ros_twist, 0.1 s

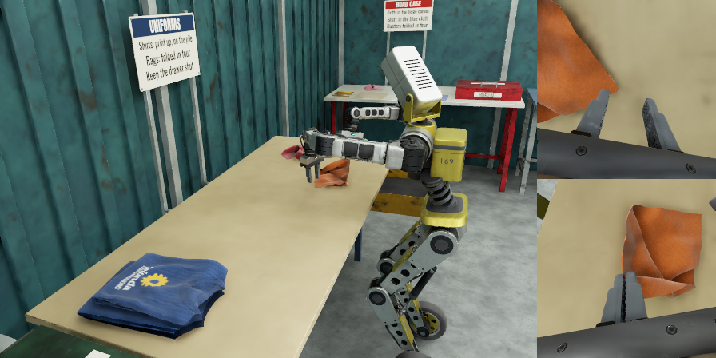R 378 -224 927, -1 37 -93, 82 54 21, 2. L 491 -32 879, -3 -9 -100, 41 91 -10, 42. Base. Camera -102 1711 1620, 40 -84 -37, -91 -41 -5

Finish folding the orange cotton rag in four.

right_twist: {linear: {x: 0.000, y: 0.000, z: 0.000}, angular: {x: 0.00, y: 0.00, z: 0.00}}
right_gripper: {position: 0.002}
left_twist: {linear: {x: -0.010, y: -0.066, z: -0.099}, angular: {x: 0.00, y: 0.04, z: -0.04}}
left_gripper: {position: 0.034}
cmd_vel: {linear: {x: 0.000, y: 0.000}, angular: {z: 0.00}}
